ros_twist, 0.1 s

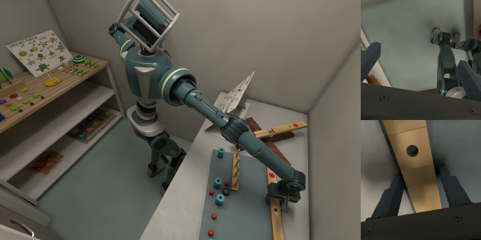R 170 -782 23, 1 1 -100, -61 79 0, 53. L 284 362 351, 1 0 -100, -1 -100 -1, 110. Base. Camera -358 -762 865, 43 56 -71, 79 -61 0

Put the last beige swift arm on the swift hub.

right_twist: {linear: {x: -0.001, y: 0.000, z: -0.004}, angular: {x: 0.00, y: 0.00, z: 0.00}}
right_gripper: {position: 0.030}
left_twist: {linear: {x: 0.000, y: 0.000, z: 0.000}, angular: {x: 0.00, y: 0.00, z: 0.00}}
left_gripper: {position: 0.110}
cmd_vel: {linear: {x: 0.000, y: 0.000}, angular: {z: 0.00}}
